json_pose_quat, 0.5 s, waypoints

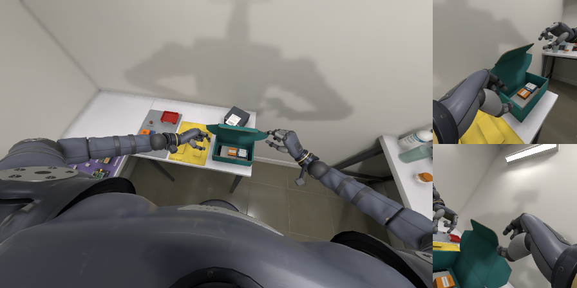R 463 -138 230, 42 77 -48, 35 35 87, 17, tips 15 25 124, 15 70 125, 6 43 74, -10 40 66, -22 39 60. L 419 133 143, 1 -64 -77, -86 39 -33, 17, tips 15 -24 125, 15 -69 125, 6 -44 75, -10 -40 66, -21 -40 59. Base. Head 12 62. Camera 112 14 767, 45 10 -89, 21 -98 0
{"right": {"position": [0.463, -0.138, 0.230], "rotation": [0.092, 0.269, 0.817, 0.501], "gripper": 0.017, "thumb": [0.015, 0.025, 0.124], "index": [0.015, 0.070, 0.125], "middle": [0.006, 0.043, 0.074], "ring": [-0.010, 0.040, 0.066], "little": [-0.022, 0.039, 0.060]}, "left": {"position": [0.419, 0.133, 0.143], "rotation": [0.163, 0.469, -0.816, 0.296], "gripper": 0.017, "thumb": [0.015, -0.024, 0.125], "index": [0.015, -0.069, 0.125], "middle": [0.006, -0.044, 0.075], "ring": [-0.010, -0.040, 0.066], "little": [-0.021, -0.040, 0.059]}, "base": [0.000, 0.000, 0.000], "head": [0.214, 1.089]}

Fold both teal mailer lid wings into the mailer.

{"right": {"position": [0.486, -0.163, 0.223], "rotation": [0.124, 0.079, 0.894, 0.423], "index": [0.015, 0.069, 0.125], "middle": [0.006, 0.044, 0.073], "ring": [-0.010, 0.040, 0.065], "little": [-0.021, 0.039, 0.060]}, "left": {"position": [0.439, 0.155, 0.187], "rotation": [0.045, 0.220, -0.929, 0.295], "thumb": [0.015, -0.025, 0.125], "index": [0.015, -0.069, 0.126], "middle": [0.006, -0.044, 0.074], "little": [-0.022, -0.040, 0.059]}}
